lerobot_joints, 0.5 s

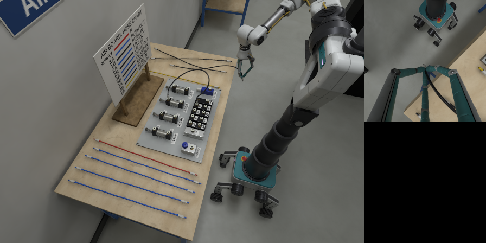R joints 58 87 -96 137 68 -71 43, 267 -376 893, -16 2 -99, 97 19 -16, 4, tips 0 -7 200, 7 4 200, -8 4 200. Torso joints 491. Base. Camera 331 692 1841, 17 -53 -83, -95 -30 -1
{"j1.pos": 58.1, "j2.pos": 87.1, "j3.pos": -96.5, "j4.pos": 136.6, "j5.pos": 67.7, "j6.pos": -70.8, "j7.pos": 42.6, "grip.pos": 2, "thumb_x.pos": 0.0, "thumb_y.pos": -7.4, "thumb_z.pos": 199.8, "index_x.pos": 7.3, "index_y.pos": 4.0, "index_z.pos": 200.3, "middle_x.pos": -7.9, "middle_y.pos": 4.2, "middle_z.pos": 200.4, "t1.pos": 491.4, "forward.pos": 0.0, "left.pos": 0.0, "turn_left.pos": 0.0}

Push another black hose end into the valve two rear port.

{"j1.pos": 72.3, "j2.pos": 89.6, "j3.pos": -77.8, "j4.pos": 139.4, "j5.pos": 93.7, "j6.pos": -89.6, "j7.pos": 7.1, "grip.pos": 0, "thumb_x.pos": 0.0, "thumb_y.pos": 0.9, "thumb_z.pos": 196.9, "index_x.pos": -4.1, "index_y.pos": -2.0, "index_z.pos": 195.5, "middle_x.pos": 3.6, "middle_y.pos": -2.2, "middle_z.pos": 195.5, "t1.pos": 491.4, "forward.pos": -0.2, "left.pos": -0.1, "turn_left.pos": 0.0}
